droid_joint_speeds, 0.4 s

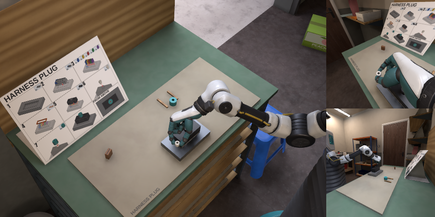R joints 29 6 91 31 -73 25, 612 -162 118, 10 62 -78, 99 -15 0, 5, tips 15 32 124, 16 59 125, 7 44 67, -9 40 58, -21 39 53. Torso joints 398. Base. Camera 607 535 1247, 5 -59 -80, -100 -9 1

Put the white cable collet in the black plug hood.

[-0.17, 0.46, 0.15, 0.42, 0.05, 0.07, 1.00, 0.000, 0.000, 0.000, 0.000, 0.000, 0.000, 0.000, 0.001, -0.004, -0.002, 0.002, -0.003, -0.001, 0.003, -0.003, 0.000, 0.000, 0.000, 0.000]
